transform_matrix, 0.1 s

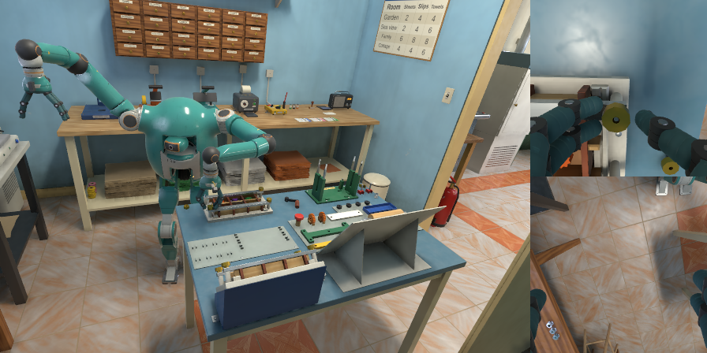R 373 -481 408, 0 0 -100, 0 100 0, 126, tips 0 -75 146, 12 74 147, -12 74 147. L 514 148 77, 1 -1 -100, 18 -98 1, 29, tips 0 24 146, 12 -22 147, -12 -22 147. Base. Camera 1650 128 805, -87 19 -45, 17 98 9
right matrix: -1.000 0.001 0.001 0.373 0.001 1.000 0.001 -0.481 -0.001 0.001 -1.000 0.408; gripper: 0.126; thumb: 0.000 -0.075 0.146; index: 0.012 0.074 0.147; middle: -0.012 0.074 0.147
left matrix: 0.983 0.181 0.006 0.514 0.181 -0.983 -0.009 0.148 0.005 0.010 -1.000 0.077; gripper: 0.029; thumb: 0.000 0.024 0.146; index: 0.012 -0.022 0.147; middle: -0.012 -0.022 0.147
base: 0.000 0.000 0.000

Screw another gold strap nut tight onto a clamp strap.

left matrix: 0.772 0.635 0.002 0.514 0.635 -0.772 -0.003 0.149 -0.001 0.003 -1.000 0.077
